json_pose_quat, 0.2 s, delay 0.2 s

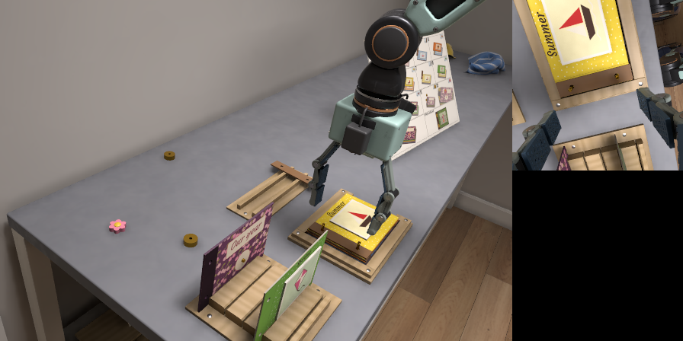R 408 23 104, 1 0 -100, -100 0 -1, 95. Camera 223 599 519, 45 -72 -53, -80 -59 11
{"arm": {"position": [0.408, 0.023, 0.104], "rotation": [0.004, -0.708, 0.706, -0.002], "gripper": 0.095}}

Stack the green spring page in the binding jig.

{"arm": {"position": [0.403, 0.091, 0.164], "rotation": [0.009, -0.708, 0.706, -0.008], "gripper": 0.055}}
